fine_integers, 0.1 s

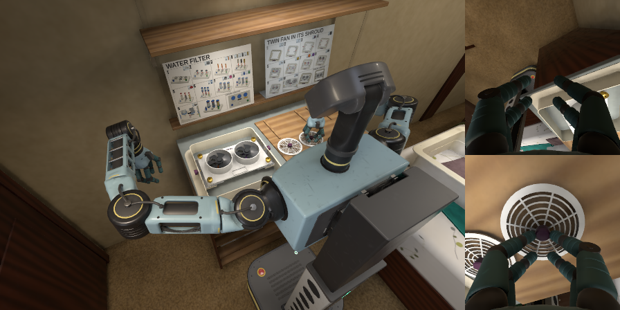R 443 -348 37, -9 5 -99, -52 -85 0, 19, tips 18 -17 131, 19 18 131, -19 15 131, -19 -16 131. L 456 446 179, -8 -15 -99, 86 -50 0, 32, tips 19 24 131, 19 -24 131, -19 -24 131, -19 24 131. Base. Camera -177 368 828, 65 -26 -72, -43 -90 -6
44323,-34807,3726,-29941,8454,1579,1856,1832,-1690,13115,1857,1785,13138,-1857,1538,13061,-1857,-1615,13110,45551,44603,17932,26405,15169,-2263,3193,1902,2388,13107,1857,-2424,13069,-1857,-2413,13117,-1857,2416,13093,0,0,0

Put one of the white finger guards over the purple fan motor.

44323,-34775,3559,-29937,8447,1592,305,1833,-1200,12962,1857,939,12833,-1857,981,12861,-1857,-1015,12859,45573,44558,17930,26408,15171,-2272,3220,1916,2369,13088,1857,-2433,13063,-1857,-2394,13045,-1857,2428,13089,1,9,-2
